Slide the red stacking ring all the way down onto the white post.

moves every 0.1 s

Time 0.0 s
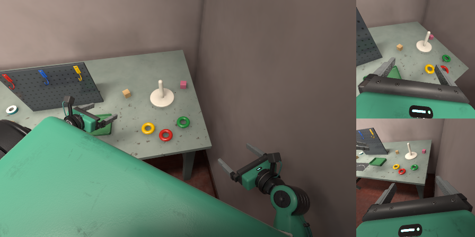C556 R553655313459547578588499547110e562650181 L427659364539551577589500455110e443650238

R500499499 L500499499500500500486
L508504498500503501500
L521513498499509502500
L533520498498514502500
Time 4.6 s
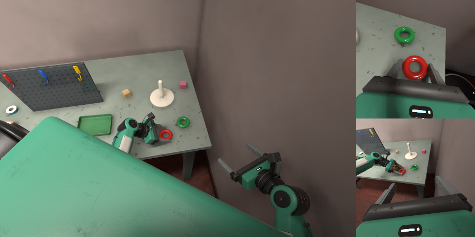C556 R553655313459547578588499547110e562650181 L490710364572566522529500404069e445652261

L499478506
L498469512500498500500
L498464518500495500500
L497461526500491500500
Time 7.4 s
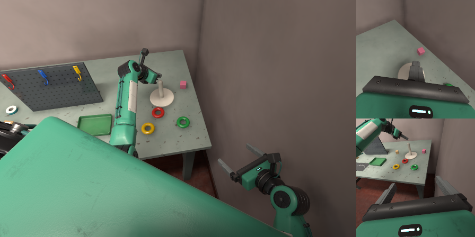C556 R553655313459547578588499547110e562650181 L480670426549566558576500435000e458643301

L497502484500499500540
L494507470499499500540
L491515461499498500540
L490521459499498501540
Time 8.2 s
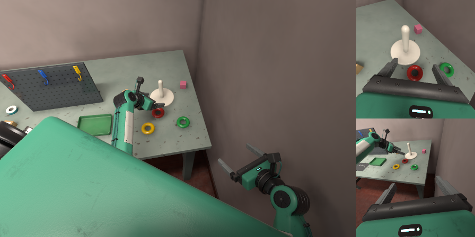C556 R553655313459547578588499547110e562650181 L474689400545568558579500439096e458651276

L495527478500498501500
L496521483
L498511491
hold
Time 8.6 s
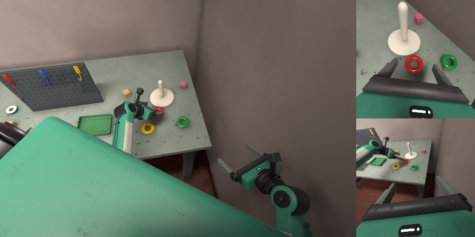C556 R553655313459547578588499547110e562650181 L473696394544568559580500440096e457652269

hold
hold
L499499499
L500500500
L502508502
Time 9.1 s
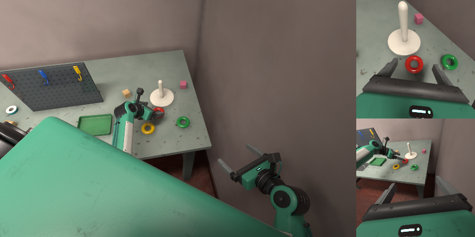C556 R553655313459547578588499547110e562650181 L473697394544568559580500440096e457652269

L505517506
L506523508
L506523508499499500500
L505519506
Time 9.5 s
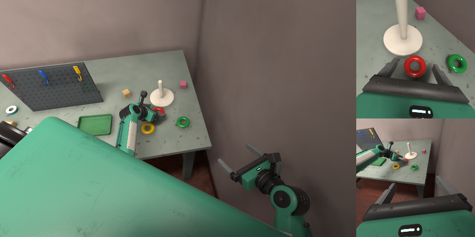C556 R553655313459547578588499547110e562650181 L476707398543569558581499441096e458651273

L504514503500500500500
L503508502
L502505501
L501502501
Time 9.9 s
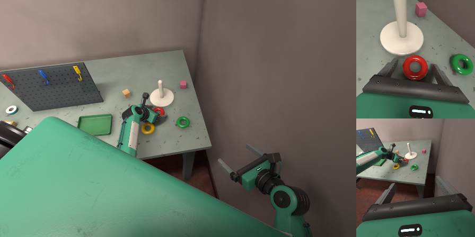C556 R553655313459547578588499547110e562650181 L477710399544568559580500441096e458651276

hold
L500499499
L500499498500500500460
L500499498500500500460
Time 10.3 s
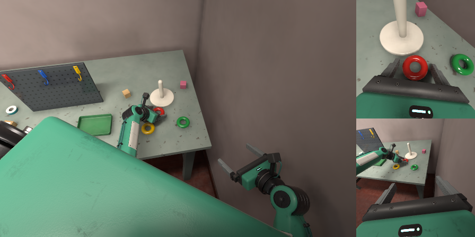C556 R553655313459547578588499547110e562650181 L477711399544568559580500441075e458651276

L500500499500500500460
L500500499500500500460
L500500499500500500490
L500500499500500500490
L500500499500500500490
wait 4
L500491499
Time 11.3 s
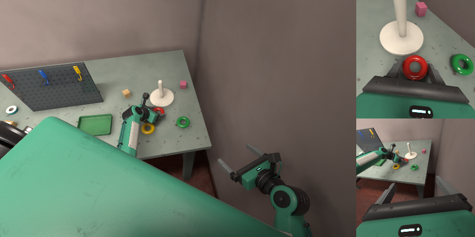C556 R553655313459547578588499547110e562650181 L477711399544568558580499441069e458651277

L500481499
L500471500
L500465500500501500500e499501496
L500458500e498501498
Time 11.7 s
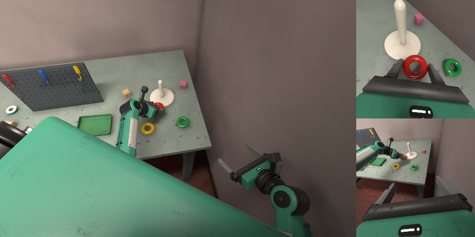C556 R553654313459547578588499547110e562650181 L477698399544569558580500440069e459651275

L500455501500502500500
L501454505
L502455511
L503459520500502500500
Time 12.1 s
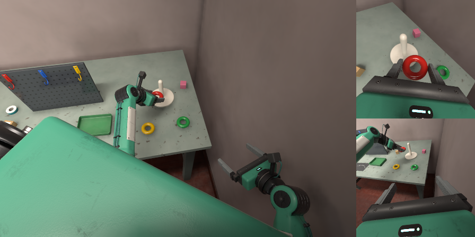C556 R553654313459547578588499547110e562650181 L477679403545569557579500439069e459651277

L504467528
L504476534500502500500
L504485535
L503492532501501500500
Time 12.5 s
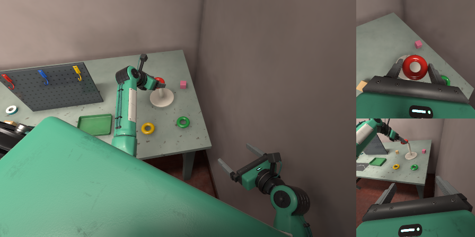C557 R553654313459547578588499547110e562650181 L479670417546569556577499437069e459647292

L503496526
L502498519
L502498514e497493516
L501499507
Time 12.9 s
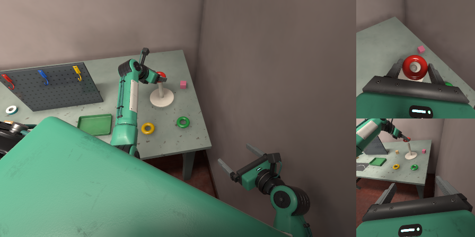C557 R553655313459547578588499547110e562650181 L480670426546568556577500437069e459643301

L500498502
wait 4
L500499498
hold
hold
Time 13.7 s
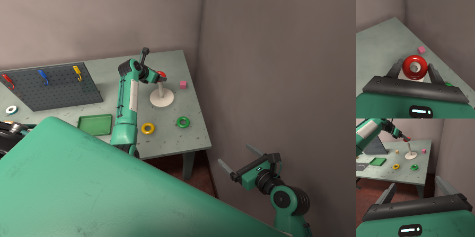C556 R553655313459547578588499547110e562650181 L480670426546568556577500437069e459643302

hold
L503505500
L504511501
L503514500
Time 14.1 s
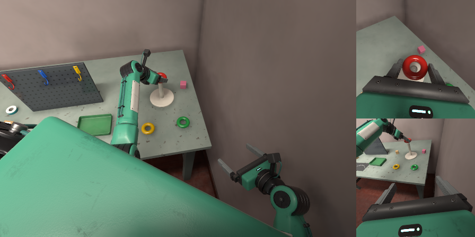C556 R553655313459547578588499547110e562650181 L481673426546568556577500437069e459643302

L501514499
L500516498
L500518498
L500523499
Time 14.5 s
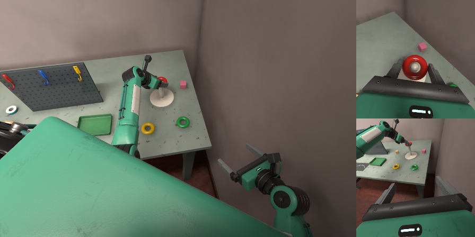C556 R553655313459547578588499547110e562650181 L481680426547568556577500436069e459643302

L500528499
L499533499
L499536498
L499534498
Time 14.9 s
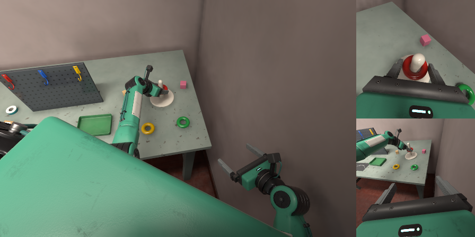C557 R553655313459547578588499547110e562650181 L481696426547568556577500436069e459643303

L500530498
L500522499
L500516499
L500511498
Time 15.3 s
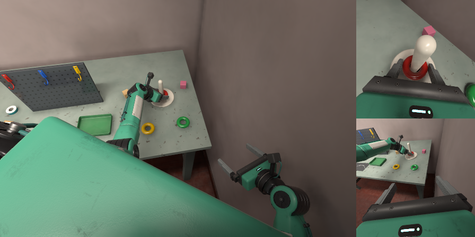C557 R553655313459547578588499547110e562650181 L481706426547568556577500436069e458641305

L500507498
hold
L500500499
hold
hold
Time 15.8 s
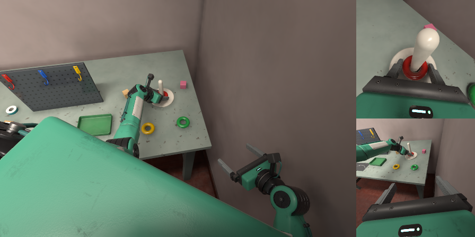C556 R553655313459547578588499547110e562650181 L481707426547568556577500436069e458641306

L500500499500500500527
hold
hold
hold
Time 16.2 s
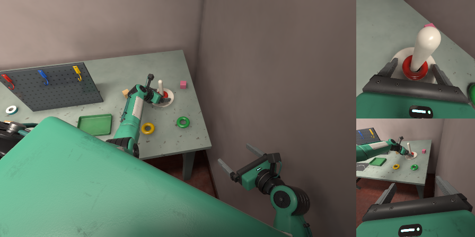C557 R553655313459547578588499547110e562650181 L481708426547568556577500436096e458641306

L497494496
L493486490
L488477484
L484470479
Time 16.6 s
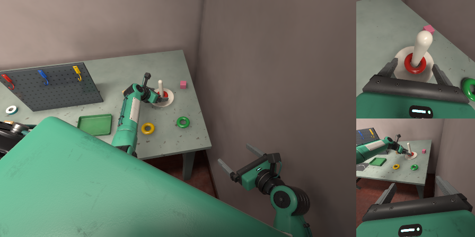C557 R553655313459547578588499547110e562650181 L477701422546568556577500437096e457644300

L481465477e489512472
L480460476e487510474
L482461478
L485466482
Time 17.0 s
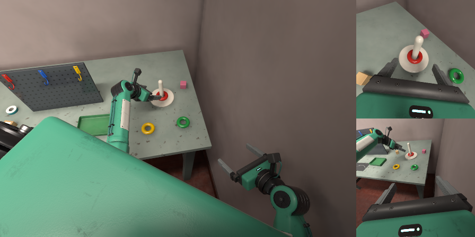C556 R553655313459547578588499547110e562650181 L469685412546568556577500437096e453648289

L490477488
L496489495
hold
L500499499
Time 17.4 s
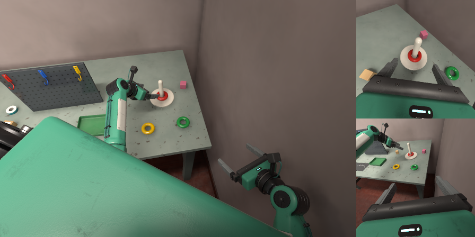C556 R553655313459547578588499547110e562650181 L468681410546568556577500437096e452649286

hold
hold
hold
hold
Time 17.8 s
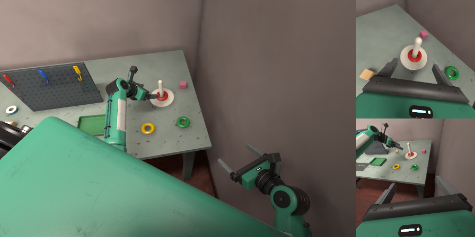C556 R553655313459547578588499547110e562650181 L467681410547568556577500436096e452649286

hold
hold
hold
hold
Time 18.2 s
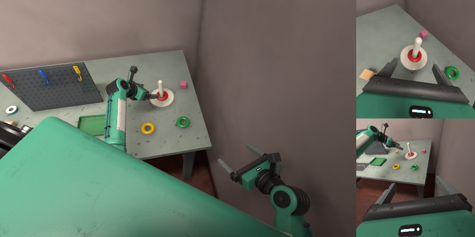C556 R553655313459547578588499547110e562650181 L467681410547568556577500436096e452649286

done
